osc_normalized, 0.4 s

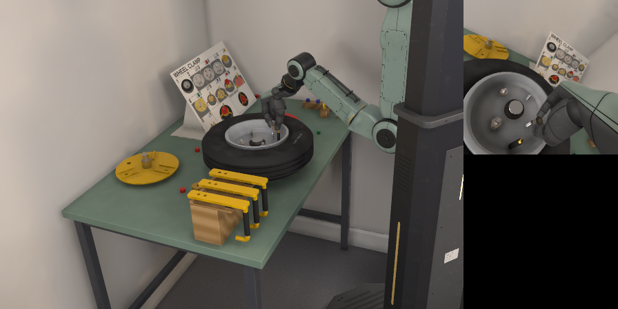R 478 158 883, 0 0 -100, 99 17 0, 4, tips 20 41 148, 21 74 150, 8 53 76, -14 51 68. Base. Camera -956 907 1647, 82 -33 -47, -42 -91 -8

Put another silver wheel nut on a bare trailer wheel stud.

[0.005, 0.028, -0.019, 0.000, 0.000, 0.000, 0.99, 0.000, 0.000, 0.000, 0.000, 0.000, 0.000, 0.000, 0.000, 0.000, 0.000, 0.000, 0.000, 0.000, 0.000, 0.000]
